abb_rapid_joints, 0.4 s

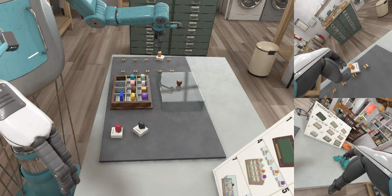R joints 49 33 -36 118 33 -103 45, 484 -190 295, 0 0 -100, 100 0 0, 96, tips 15 -12 123, 21 106 124, 4 106 125. L joints -5 40 27 88 3 -105 96, 233 656 90, 1 -1 -100, 59 -81 1, 26, tips 15 -26 125, 21 -67 126, 4 -68 125. Torso joints 455. Base. Camera 721 -289 584, -40 68 -62, 85 52 2
T_ROB_R: MoveAbsJ [49.0,33.1,-36.1,118.2,33.3,-103.4,45.5], vmax, fine, tool0;
T_ROB_R: g_MoveTo 96.0;
T_ROB_R: Set_thumb [15.0,-12.0,123.1];
T_ROB_R: Set_index [21.2,105.6,124.3];
T_ROB_R: Set_middle [4.0,106.3,125.3];
T_ROB_L: MoveAbsJ [-5.3,39.6,26.8,87.7,2.7,-104.7,96.5], vmax, fine, tool0;
T_ROB_L: g_MoveTo 26.3;
T_ROB_L: Set_thumb [14.7,-26.0,124.6];
T_ROB_L: Set_index [21.0,-66.8,125.7];
T_ROB_L: Set_middle [3.7,-67.8,125.5];
Set_torso [455.5];
Set_base [0.0,0.0,0.0];

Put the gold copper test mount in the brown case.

T_ROB_L: MoveAbsJ [0.0,40.7,25.7,76.4,0.5,-101.2,99.0], vmax, fine, tool0;
T_ROB_L: g_MoveTo 26.6;
T_ROB_L: Set_thumb [14.9,-25.8,124.5];
T_ROB_L: Set_index [21.0,-66.9,125.9];
T_ROB_L: Set_middle [3.7,-67.7,125.5];
Set_base [0.0,-0.1,0.0];
